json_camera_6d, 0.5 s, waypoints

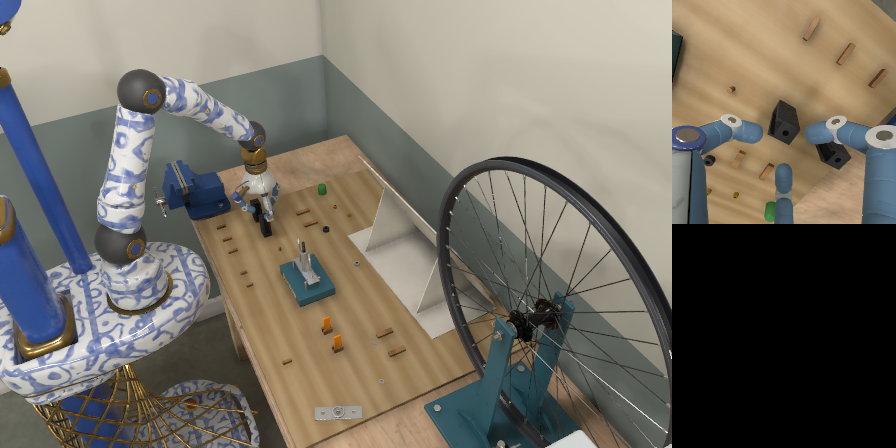R -203 -34 1636, 4 76 65, -44 -57 69, 46, tips 0 -31 133, 27 15 133, -27 15 132. Base. Camera 1140, -4 -75 -66
{"arm": {"position": [-0.203, -0.034, 1.636], "rotation": [-0.897, 0.318, -0.307, -0.440, -0.572, 0.692], "gripper": 0.046, "thumb": [0.000, -0.031, 0.133], "index": [0.027, 0.015, 0.133], "middle": [-0.027, 0.015, 0.132]}, "base": [0.000, 0.000, 0.000]}

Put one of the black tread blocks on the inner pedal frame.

{"arm": {"position": [-0.203, -0.008, 1.656], "rotation": [-0.905, 0.307, -0.295, -0.424, -0.584, 0.692], "gripper": 0.045, "thumb": [0.000, -0.031, 0.133], "index": [0.027, 0.015, 0.132], "middle": [-0.026, 0.015, 0.132]}, "base": [0.000, 0.000, 0.000]}
